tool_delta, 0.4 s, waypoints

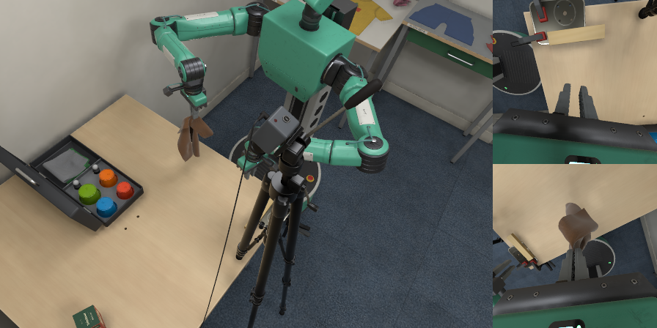R -83 1065 975, 4 100 -5, -58 6 81, 2. L 139 1197 807, -1 100 0, -77 -1 -64, 16. Base. Camera 1418, 9 81 58, 99 -11 0

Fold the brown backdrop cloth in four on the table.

R514456502500500491499 L537498499500500492500 B483504462
